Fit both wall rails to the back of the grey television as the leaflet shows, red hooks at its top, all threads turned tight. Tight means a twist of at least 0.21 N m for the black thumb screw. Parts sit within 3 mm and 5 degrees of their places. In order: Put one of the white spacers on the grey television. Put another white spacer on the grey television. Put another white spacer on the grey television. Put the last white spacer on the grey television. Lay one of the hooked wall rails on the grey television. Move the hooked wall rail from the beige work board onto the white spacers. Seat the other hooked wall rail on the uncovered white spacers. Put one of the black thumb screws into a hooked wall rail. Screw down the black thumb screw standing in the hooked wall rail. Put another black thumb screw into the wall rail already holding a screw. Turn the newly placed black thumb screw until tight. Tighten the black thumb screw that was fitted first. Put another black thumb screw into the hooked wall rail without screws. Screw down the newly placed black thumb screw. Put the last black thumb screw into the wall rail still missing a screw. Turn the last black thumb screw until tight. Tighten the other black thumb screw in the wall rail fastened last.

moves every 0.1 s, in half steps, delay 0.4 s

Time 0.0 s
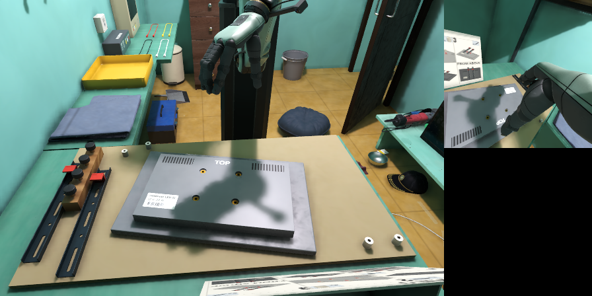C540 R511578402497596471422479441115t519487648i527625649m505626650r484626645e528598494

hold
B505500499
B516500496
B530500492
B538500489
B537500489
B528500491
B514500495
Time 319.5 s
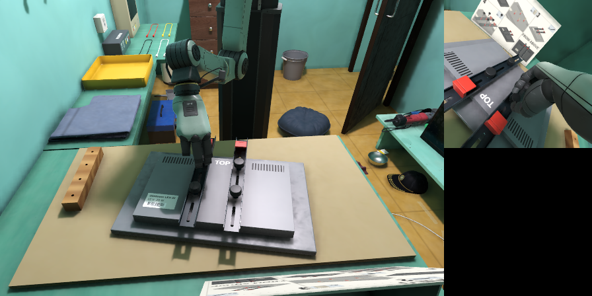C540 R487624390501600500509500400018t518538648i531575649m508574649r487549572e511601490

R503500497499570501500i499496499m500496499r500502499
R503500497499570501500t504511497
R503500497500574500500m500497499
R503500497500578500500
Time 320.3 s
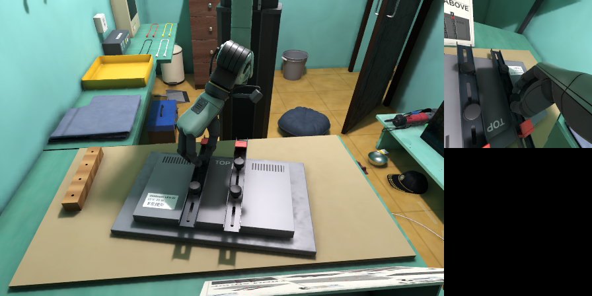C540 R488624390501600500416500445018t519537648i530576650m507574649r487552567e518602490

Ri499496499
Rt504509498
Rt504508498
R500500497500498500500t503505498i500498499m500498499
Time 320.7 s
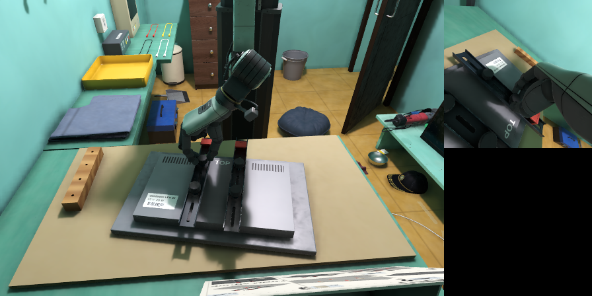C540 R488624390500600500400500498018t518537649i530576650m507574649r487552567e520598476

R500500497500492500500t500501500i500499500m500499500
R500500497500476500500t499500500i500501500m500501500
R500500497499448499500t500499500
R500500500499424499500i500501500m500501500
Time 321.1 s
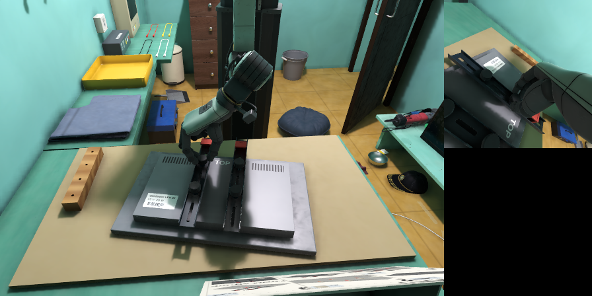C540 R488624390500600500400500500018t519537649i530576650m507574649r487552567e520597474

R499500501499420501500t500499500i500501500m500501500
R499500501499424501500t500497500i500504500m500503500
R500500500499426499500t500496500i500503500m500504500
R500500500499430499500i500501500m500502500r500499501
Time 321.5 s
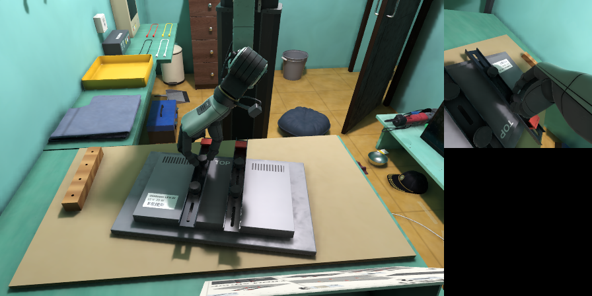C540 R488625389501600501404501471022t518536649i530577650m507576650r487552567e519599480

R499500501499432499500m500501500r500498505
R499500501499434499500t501500500i501500500m501501500r500497508
R499500501499434499500i500501500r500497508
R497500500500432500500r500499506
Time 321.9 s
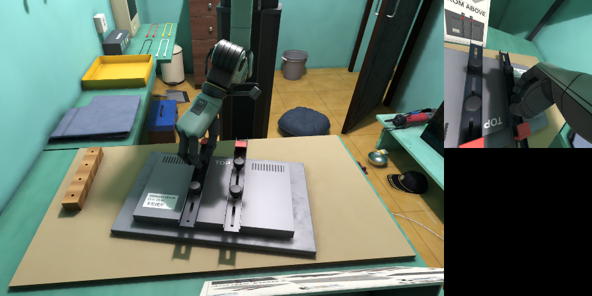C540 R488625390500600501437501423029t518532649i530580650m507579650r487552567e517602492

R497500500500430500500r500500504
R499502499499428499500
R500502500501426499500
R499500501501424499500t500503500i500498500m500498500r500500501
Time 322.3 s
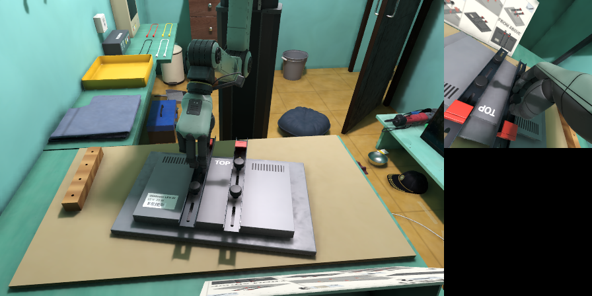C540 R488624390500600500483500401030t519532649i531580650m508580650r487548576e515602494

R497500500501420499500t500505500i500496500m500496500
R499500499501418499500t500505500i500496500m500496500
R499498499501438499500t500501500i500496500m500496500
R499498499501466499500t501505498i500499499m500499499r500500499
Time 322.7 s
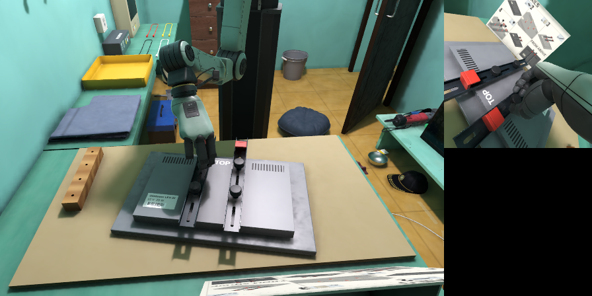C540 R488625390500600500538500408030t519532649i530581650m508580650r487549579e509601488

R500500500501496501500t501514496i499495498m500496498r500500497
R501500501501524501500t502522493i499492497m499493496r500500496
R504500501500552500500t502526491i499488496m499490496r500500496
R503500500500574500500t504526491m499490496r500500497
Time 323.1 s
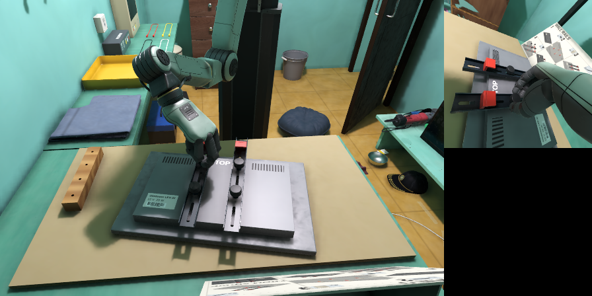C540 R487624390500600499579499439022t519535649i530576650m508575650r487549580e501596476

R503500500500582500500t504526491i498488497r500500497
R503500500500580500500r500500497
R504500498500578500500t505524492i498489497m500491497r500501497
R503500497500574500500t505522493i498491497m500492497r500501497
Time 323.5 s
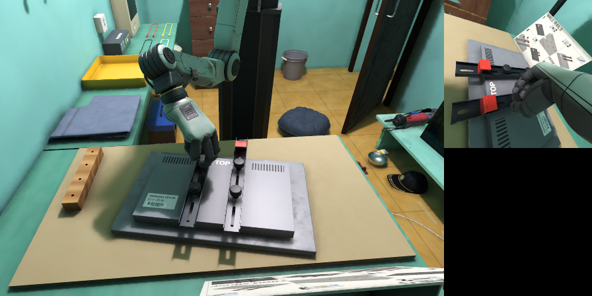C540 R487625390500600500561500421017t518538648i531575649m508574648r487549575e503597479

R501500499499570501500t505520494i498492498m500493498r500501497
R503500500499568501500t505518495i498493498m500495498r500501497
R503500497501568501500t505515496i499494498
R503500497501570501500t504514496m501496498r500502498
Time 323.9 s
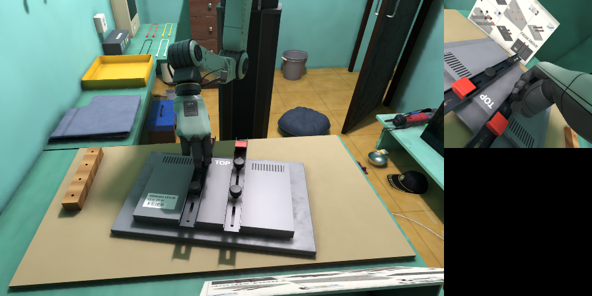C540 R487625390501600500505500400017t517538648i531574649m507573648r487549571e511602491

R503500497499570501500t504513496i499495498
R503500497499572501500t504512497m500497499
R503500497500576500500t504513497
R501500496500578500500t505516495i499493498m500495498
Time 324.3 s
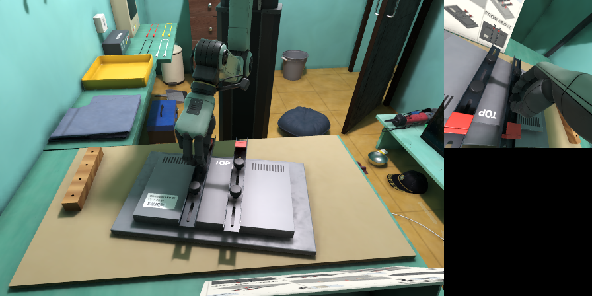C540 R488625390500600501455501411018t518538648i531575649m507574648r487551568e516603495

R501500496501580501500i499492498m500494498
R501500496501584501500
R501500496501568501500t502509498i499496499m500497499
R500500497501526501500t500501500i499500500m500499500
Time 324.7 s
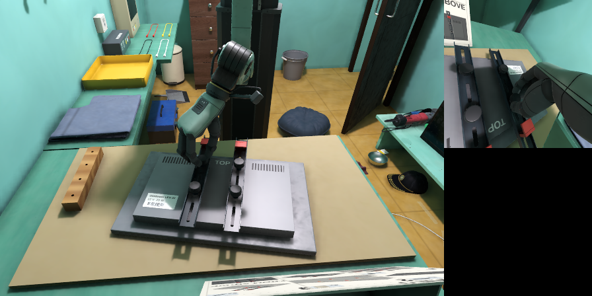C540 R488625390501600499415500448018t518538648i531576649m508574649r487552567e518602490

R500500497500480500500t500499500i500501500m500501500
R499500499501442499500
R499500499500422500500t500499500i500501500m500501500
R500500500499420499500i500502500m500501500
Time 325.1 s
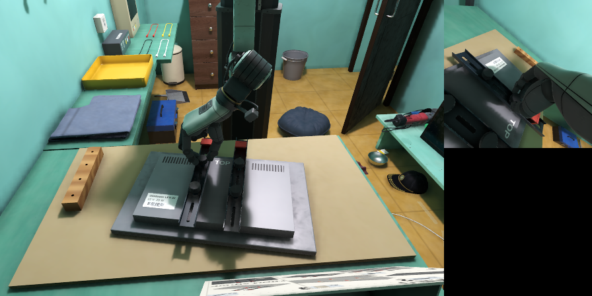C540 R488625390500600500400500497018t518538648i531576649m508574649r487552567e520598476

R500500500499424499500t500498500i500503500m500503500
R499500501497426500500i500501500
R499500501497430500500
R499500501499434499500r500500501
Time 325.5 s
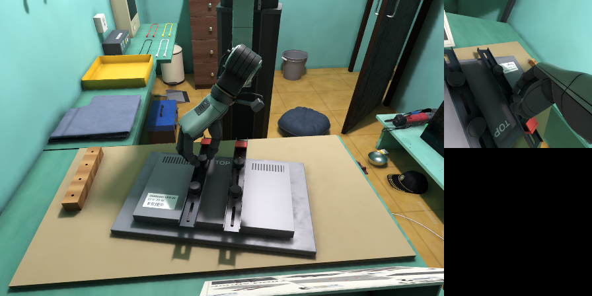C540 R488625390500600501411500453022t518535648i531577649m508576649r487552567e519601484

R499500501500434500500t501499500i500501500m500501500r500498505
R499500501500432500500t501498500r500498506
R499500499499432499500m500501500r500499506
R499500499499432499500i500501500m501501501r500499506
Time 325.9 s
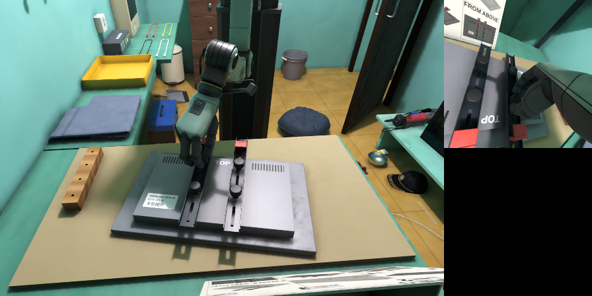C540 R488625390500600500449500414026t518533648i531579649m508579649r487552567e517602494

R499500501500428500500r500499506
R499500501501424499500r500499504
R499500499501422499500t500503500i500498500m500498500r500499503
R499500499501418499500t500504500i500496500m500495500
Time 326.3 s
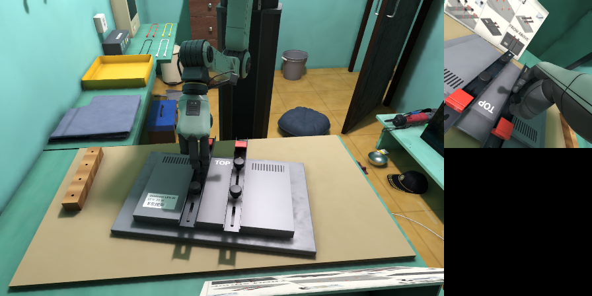C540 R488625390500600500499500400029t519532648i531580650m508580649r487550574e514602493

R499500499501420499500t500504500m500495500
R499500499501442499500t500499500i500496500m500496500
R500500500501472499500t500503499i499500500m500499499r500500499
R501498501503504500500t501512497i499496499m499496498r500500497
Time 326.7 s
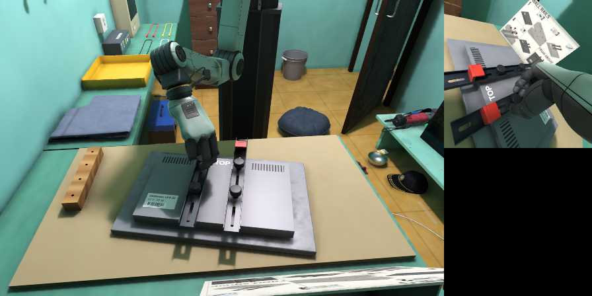C540 R488625390500600499555500416027t519533648i531579650m508579650r487548580e506600484

R500500503501530501500t502522493i499492497m499492496r500500496
R501500501500556500500t503527491i499488496m499489495r500500496
R503500500500578500500t504524492r500500496
R503500500500584500500t504524492i498488496m500489496r500500497
